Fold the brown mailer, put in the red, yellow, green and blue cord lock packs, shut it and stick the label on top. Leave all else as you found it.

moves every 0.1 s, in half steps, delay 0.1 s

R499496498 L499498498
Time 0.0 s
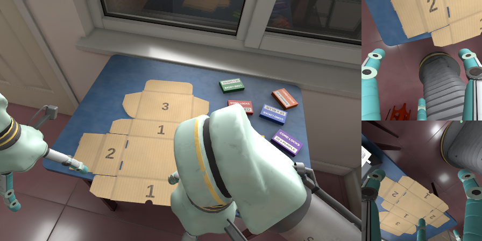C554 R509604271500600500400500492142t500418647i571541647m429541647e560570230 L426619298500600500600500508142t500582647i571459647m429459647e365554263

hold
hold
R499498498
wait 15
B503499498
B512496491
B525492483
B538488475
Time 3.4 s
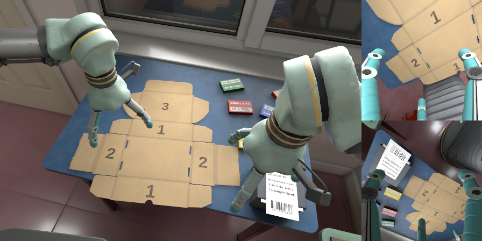C554 R538603292500600500401500510142t500418647i571541647m429541647e581570243 L461618333500600500599500490142t500582647i571459647m429459647e394554310

hold
hold
hold
hold
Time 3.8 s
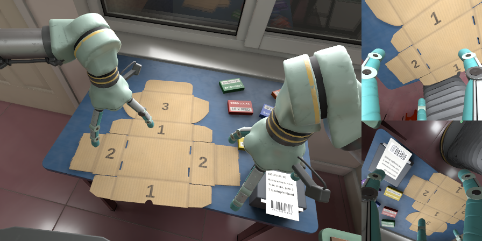C554 R539604293500600500401500510142t500418647i571541647m429541647e581570243 L462619334500600500599500490142t500582647i571459647m429459647e395554310

hold
hold
R488510513500484500500t500502500i498499500m502499500 L500502492500498500500t500497500i498501500m502501500
R473526530500466500500t500503501i496498502m504498502 L500508484500494500500t500489500i490506500m510506500
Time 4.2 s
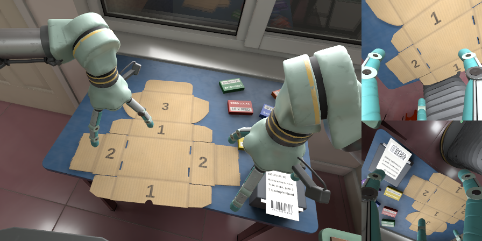C554 R539604293500600500401500510142t500418647i571541647m429541647e581570243 L461619334500600500599500490142t500582647i571459647m429459647e395554310

R454550556500436500500t500510503i487492504m513492504 L503516472500490500500t500488500i490506500m510506500
R437570578500414500500t500503501i496498501m504498501 L504522464501486498500t500490500i490506500m510506500
R425586594501396498500t500508502i490494503m510494503 L507530452502480499500t500493500i491505500m509505500
R418592602502388499500t500499499i502501499m498501499 L509536442502476499500t500494500i490505500m510505500
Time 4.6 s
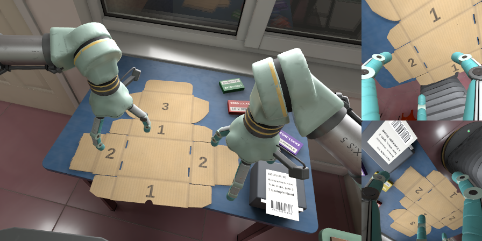C554 R532612302500600499403500476130t500425649i562536649m438536649e578572251 L462622330500600500600500495121t500569647i559466647m441466647e395556311

R416596604502384499500t500496498i506504497m494504497 L512542433505474497500t500495500i490505500m510505500
R417596606502382501500 L513544429507472498500t500494500i491506500m509506500
R417596606502382501500 L514546427509472496500t500493500i491506500m509506500
R418594602502386499500 L514548427511472497500t500492500i490506500m510506500
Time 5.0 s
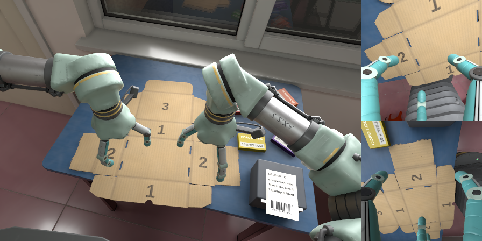C554 R519627319500600499436500423139t500422647i567539647m433539647e568577267 L464629320501600503600499509098t500561647i548472647m452472647e394560312

R428588590502400499500t500499500 L514548427514472495500t500492499i490506497m510506497
R441582573502418499500m499500500 L512548425514472495500t500492500i490506493m510506493
R462572548502444499500 L513544429516474494500t500492500i490506489m510506489
R479564525 L512540433516474494500t500490499i490505489m510505489
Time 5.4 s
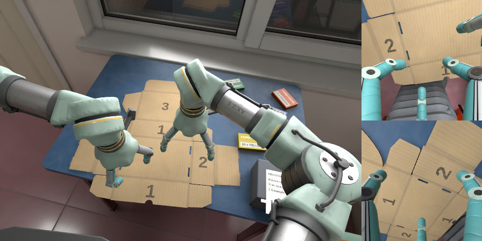C554 R508642333501600500485500401142t500421647i568540647m432540647e556582280 L467637309502599510597496524071t500551647i535480642m465480642e397564312

R492554508 L511534443516478496500t500488493i496502494m504502494
R496544501502496501500 L510530449514480495500t500488489i497502496m503502496
R498538499 L505524460511484497500t500488489i501500500m499500500
R498530499 L503520466511488497500t500489496i492505495m508505495
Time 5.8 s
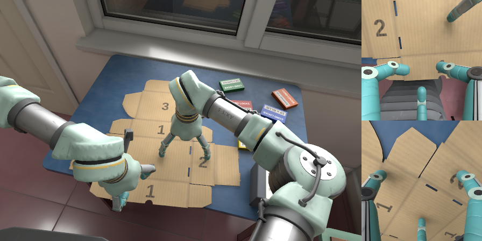C554 R506651335501600501494501400142t500421647i568540647m431540647e552587282 L469643300502598519593491535050t500536638i528484633m472484633e403568312

R499524498 L502514476509492498500t500502502i499500499m501500499
L503510482507494498500t500502500
Ri500498501 Lt500498497i497501499m503501499
Rm500497501 L499502496t500490495i488507494m512507494
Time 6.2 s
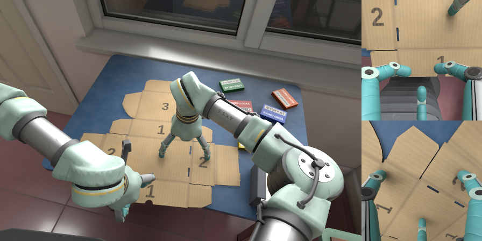C554 R506652336500600501494501400142t500421647i569541646m431541646e552588282 L470645296503597524591487540044t500532635i525485632m475485632e407570311

Lt500499498i502499501m498499501
Ri499498501 Lt500502499
Rm500496501
Ri499497501
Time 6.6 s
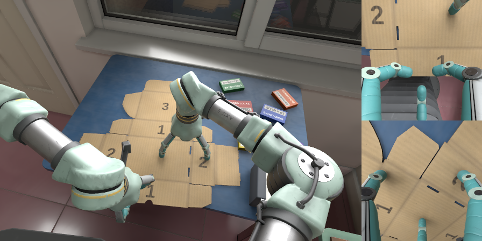C554 R506652336500600500494500400142t500421647i569541646m431541646e552588282 L469645296503597524591487540044t500530633i526485632m474485632e407570311

Rt500500499
Rm500495501
hold
Rt500501500
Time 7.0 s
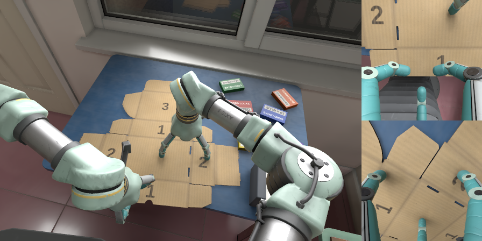C554 R506652336500600500494500400142t500420646i569541646m431541646e552588282 L470645296503597524591487540046t500531633i527484633m473484633e407570311

Rt500501501i499496502m500494501
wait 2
Rt500502501i498496501m500494501 L498510501
L498522501
Rm500493502 L497534503499500502500
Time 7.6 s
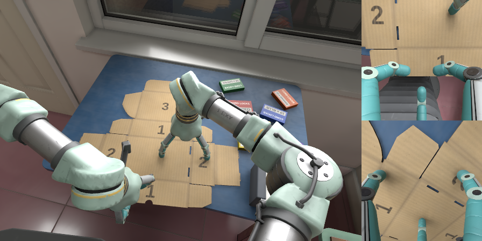C554 R506652336500600500494500400142t500420646i569540647m432541646e552588283 L469645296503597524591487540046t500531633i527484633m473484633e407570311

L498538501
L499538502
Rt500503501 L499536504
L501526521
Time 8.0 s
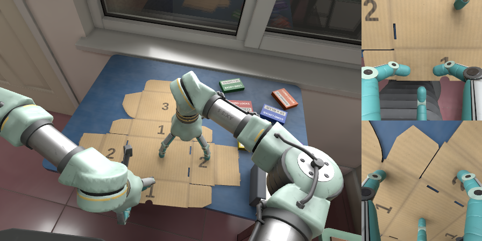C554 R506652336500600500495500400142t500420646i569540646m431540647e552588282 L469651296502597524591488540046t500531633i527484633m473484633e408574311

Rm500493501 L500514537500498500500
Ri498495501 L501504535
Rm501492501
L500494515m504503499
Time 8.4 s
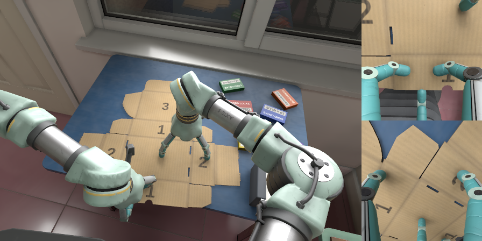C554 R506652336500600500495500400142t500420646i569540646m431539647e552588282 L469655300501597524591489541049t500531633i527484633m469481633e407577312

Rt500504502 L499492510m507505499
Ri497496502 L500488508
Rm502495502 L500484506m509506498
L502474507m510507497
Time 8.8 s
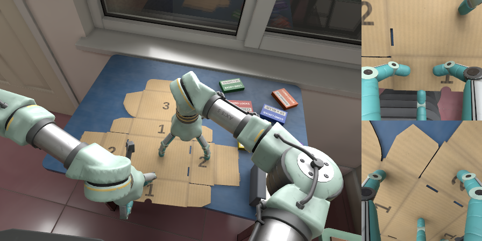C554 R506652336500600500494500400142t500420647i569540646m431538646e552588282 L469654301501597524591489541050t500531633i527484633m468480634e406576312

Rt500505501 L501464511m511508497
L502454517m511508496
Rm503496501 L501448525501500498500m511509495
Ri497495502 L504448530m512510494
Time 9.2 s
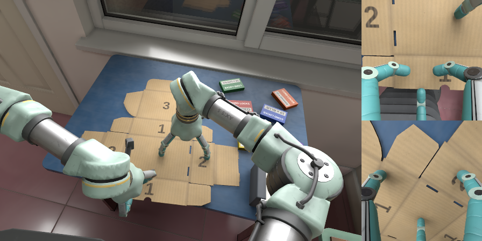C554 R506652336500600500494500400142t500421647i569540646m431538647e552588283 L469650301501597524591489541049t500531633i527484633m469481635e406573312

L504452530m512511494
Rm503499502 L503464511m512511493
L501478488m512511494
Rm504500502 L500490471m510510494
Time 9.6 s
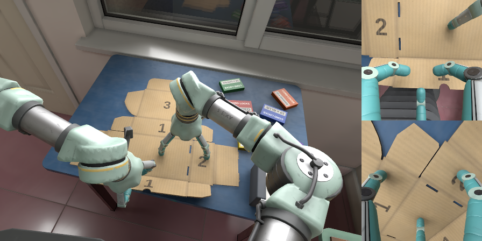C554 R506652336500600500494500400141t500421647i569540646m431536646e552588283 L470643305502597523591489540046t500531633i527484633m473483633e404568312

Rm504501502 L497494464m506508495e506504500
Rt500503501 Lm499501500e504504499
L498498485m493494504
Rt500502501i496495503m504502501 Lm492493505
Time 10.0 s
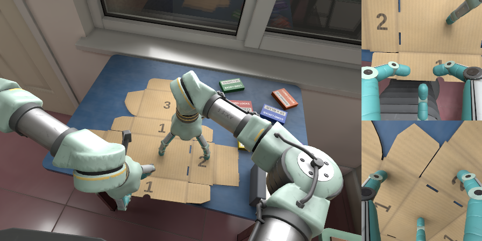C554 R506651336499600500494500400141t500422647i569540646m431537647e552588282 L469642300502597524591488540039t500531633i527484633m481492628e405568311

Lm494494503
Ri496494503m504503501
hold
Rt500501501m504503501 L497500497501492498500
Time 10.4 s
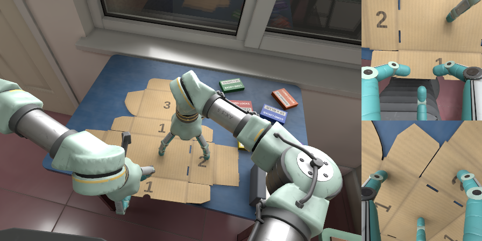C554 R506651336500600500493500400141t500422647i569540647m431537647e552588283 L469642300502597524591488541045t500531633i527484633m474485633e405568311

Rm504504501 L495502495500476494500
Rt500501500m504504500 L491508489502452486500
Rt500501500i495495501 L485512486502424478500
Rt500502500i496497501m505499501 L482518483502402471500
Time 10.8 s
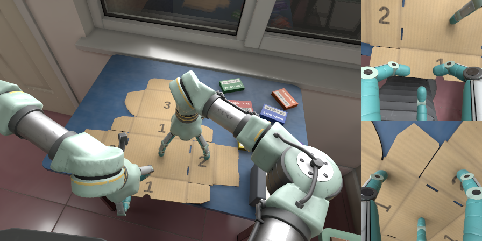C554 R506651336500600500493500400142t500422647i569539647m431540647e552588283 L469642299503597525583484553046t500531633i527484633m473485633e405571312

Rt500507502i491495503m509495503 L481518478503390468500
Rt500506501i492496503 L481522478502392469500
Rt500504501i494497502m507496502 L484528483501404473500
Rt500503501i495497502m505497502 L488538491501428480500e496552499
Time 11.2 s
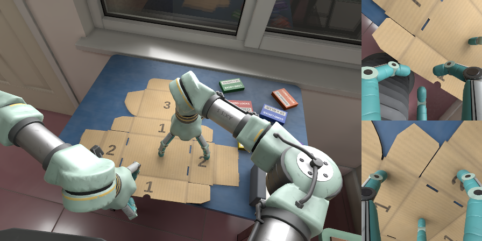C554 R506652336500600501494501400142t500422647i569540647m431540646e552588283 L466645296504596527544474586046t500531633i527484633m473485633e403578312

Rt500502501i496498502 L494548498e496540499
Rt500501501m504498502 L498546508499482496500e496526499
Rt500501500i497498501 L501532519494494498500e483520502
Ri498499501m503499502 L501516525490498499500
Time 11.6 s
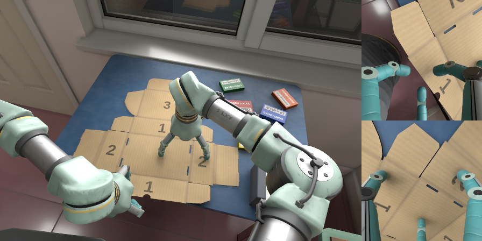C554 R506652336500600501494501400142t500422647i569540647m430540646e552588283 L465652295503596529513471595046t500531633i527484633m473484633e403585312

L502506530487500501500
Rt500500501m503499501 L502490530489502501500
L503470528491502502500
L503450534494500500500
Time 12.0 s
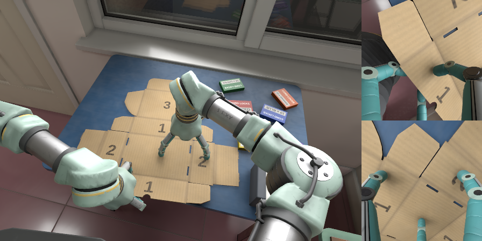C554 R506652336500600501494501400142t500422647i569540647m431540646e552588283 L465654299503597523512477596046t500531633i527484633m473484633e400587312

L502438546494500500500
Rt500501500 L503440565492500500500
Ri497498501m504498502 L504448584491500502500
Rt500502500 L505468595491500502500i500503499m501503499
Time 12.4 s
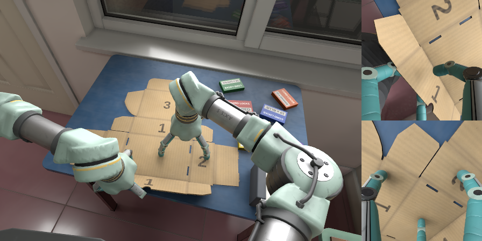C554 R506652336500600501494501400142t500422647i569540647m430539646e552588283 L466647305502598519513481597048t500531633i527482633m473482633e397581313

Rt500501500m504499502 L503492596i500504499m501504499
L502512583
Ri498499501m503499501 L501524566i500505499m502505499
L501524544m502505498
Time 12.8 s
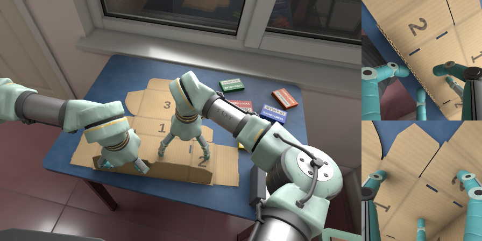C554 R506652336500600501494501400142t500421647i569540646m430539646e552588283 L467644319501599515513485598048t500531633i526483633m472482633e396579313

L499518525m502505499
Ri499499501m503500501 L498504506m501505499
Rt500501500 L497490495504500499500i500503500
L492478477504498493500
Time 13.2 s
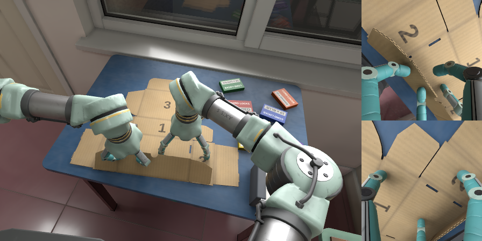C554 R506652336500600501494501400142t500421647i569540646m430539646e552588283 L467646324502599515513485598046t500531633i527484632m473483632e396580313

L487466457505498483500i501503501
L476466437506500471500m501503500
L464474426507506458500i501500501m501501500
L456488426508510455500m500498501
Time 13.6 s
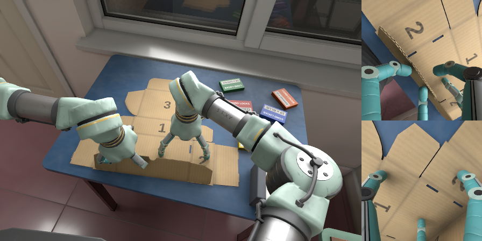C554 R506652336500600501494501400142t500422646i569540646m430539646e552588283 L465641317511598518511481598043t500531633i527487632m474488632e386581314

L451500435508516456500i501499501m499497501
L456506449508516465500i500498501
L463508461505516472500i500498500m499498500
L476506473505510483500
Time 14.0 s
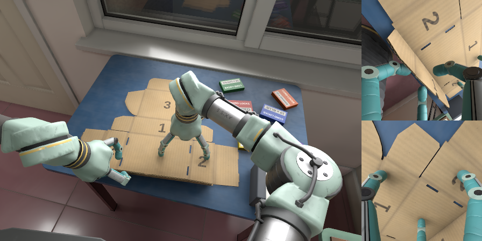C554 R506652336500600501494501400142t500422646i569540646m430540646e552588283 L459641308532592520513474596045t500531633i527486633m473486633e372588312

L487502486503506490500m500499500
hold
hold
hold
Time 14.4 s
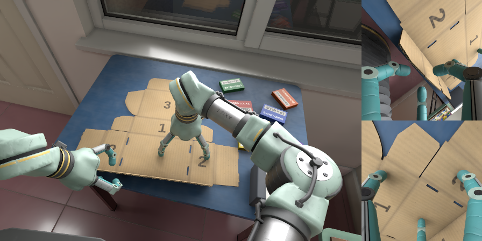C554 R506652336500600500494501400142t500422646i569540646m430539646e552588283 L456641305541589521515471595046t500531633i527485633m473484633e365592309

hold
hold
L501500498
L502500499
hold
hold
L501498498
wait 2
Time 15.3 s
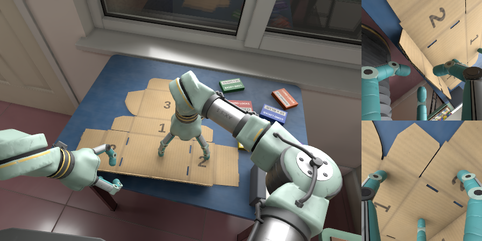C554 R506652336500600501494501400142t500422646i569540646m430539646e552588283 L456642305541589521515471595046t500531633i527485633m473484633e365593309

L485500500498516493500
L470504504493534486500
L457508507491546481500
L456506511491548479500
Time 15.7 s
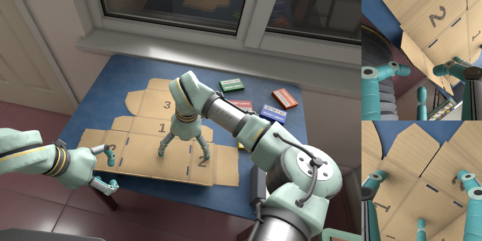C554 R506652336500600501494501400142t500422646i569540646m430539646e552588283 L454642305546588515523472593046t500531633i527485633m473484633e360594308

L468498525494536484500
L485488541
L503480559499510496500
L516478571500508500500
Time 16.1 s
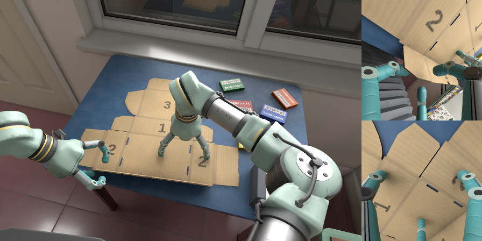C554 R506652336500600500494500400142t500421646i569540646m431539646e552588282 L449642309554584502538473588046t500531633i527485633m473484633e348597302

L533484577500514500500
L548486575500522500500
L567484551502532499500
L580480520505538497500
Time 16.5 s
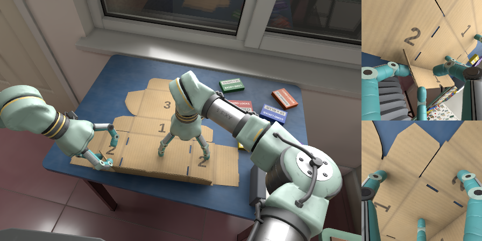C554 R506652336500600500494500400142t500421646i569540646m431539646e552588283 L454639320555584497545473585046t500531633i527483633m473484633e353594305

L582478481507546496500i500502500
L578478451512552493500i499502499
L567488429517556492500i499502499
L557502420522556489500
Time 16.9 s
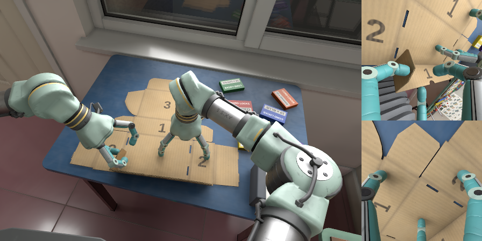C554 R506652336500600500494501400142t500422646i569540646m431539646e552588283 L467636318555583487564468570046t500531633i528484633m473484633e365592310

L540516420523548492500
L526526428524536494500
L514528440524526496500i498501500
L507526450519516497500
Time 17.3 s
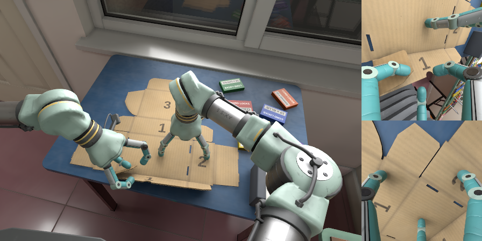C554 R506652336500600501494501400142t500422646i569540646m431539646e552588283 L473638306554582484578458546046t500531633i527485632m473484633e371593311

L505518468513510499500
L502510486506504500500i499499500
L500510508504500501500
L496514530501496502500i500499501
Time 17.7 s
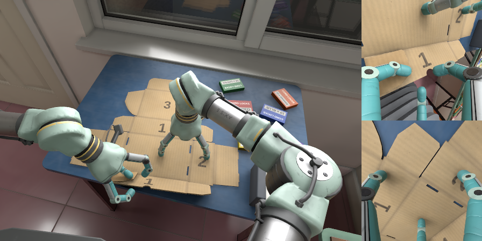C554 R506652336500600500494501400142t500421646i569540646m431539646e552588283 L474641301554583487580454538045t500531633i526486632m473484633e372594311

L489516549499492504500
L480514559496490505500i501499501
L468508564492486506500
L456504565492486508500
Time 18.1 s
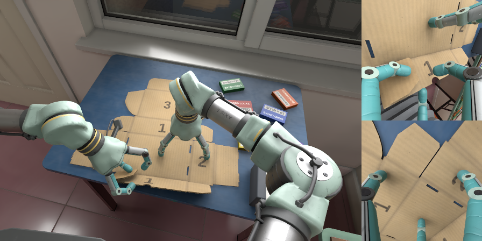C554 R506652336500600501494501400142t500421646i569540646m430539646e552588283 L472643307553584488580456542049t500531633i526485633m467485633e372594311

L447504558489484509500m509501499
Rm502500501 L446502547489482509500i501499500m515500498
L456484532491482510500m519499498
L474448514491482510500m512500497
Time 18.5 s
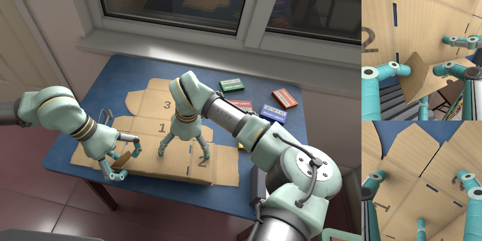C554 R506652336500600500494501400142t500422646i569540646m430539646e552588283 L464644316550586487577464553046t500530633i527484633m471485633e366592310

L480422519492476514500m510499498
L475420539492470521500m507499498
L461446581492462529500m503500499
L450480615493460533500m495500501
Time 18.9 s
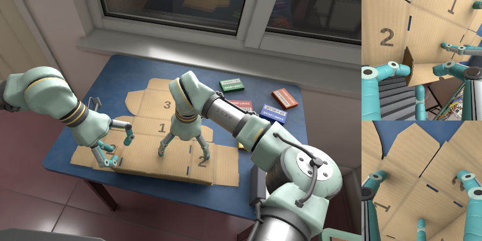C554 R506652336500600500494501400142t500422646i569540646m430539646e552588283 L459633322543590490571473565042t500531633i527484633m481484631e366582311

L450520640495462532500m493500502
L458548646498470529500
L470564635502480521500
L479568616504488518500m498500500
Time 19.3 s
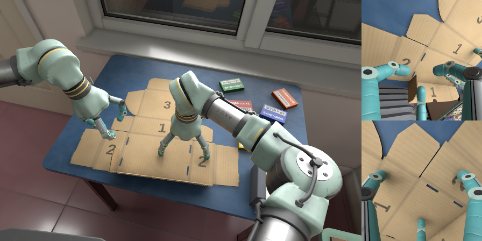C554 R506652336500600500494500400142t500422646i569540646m430539646e552588283 L452636342530595494562485577045t500531633i527484633m474484633e371578312

L487558588503494511500
L491544562502496507500
L497526534
hold
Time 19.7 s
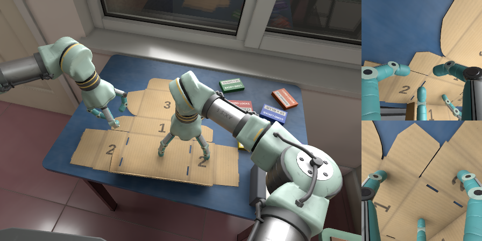C554 R506652336500600501494501400142t500422646i569540646m430539646e552588283 L450645356525597496560488579046t500531633i527484633m473484633e381581313

L501504504
hold
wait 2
R502524492 L500512500502500501500
R502528492 L500526500
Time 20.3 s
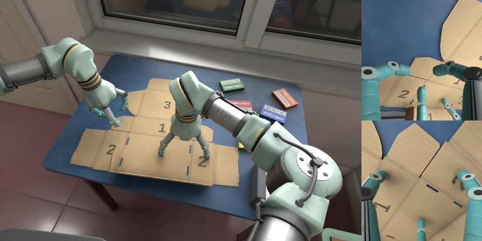C554 R506652336500600500494501400142t500422646i569540646m430539646e552588283 L450647358524597496559488580046t500531633i527484633m473484633e383582313

R502530492 L500538500501498502500
R502534492 L504540501
L519532499
L532518496
